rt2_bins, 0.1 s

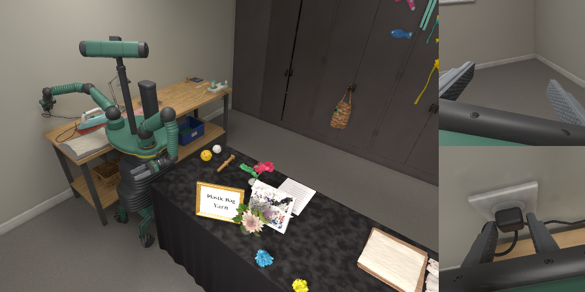R 293 -861 243, 0 -65 -76, -100 0 0, 45. L 297 368 193, 95 -30 -11, -32 -89 -31, 110. Base. Camera 909 1544 1266, -64 -52 -57, -64 77 1

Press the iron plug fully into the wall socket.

0 128 128 128 128 128 128 150 128 128 128 128 128 128 0 128 128 128
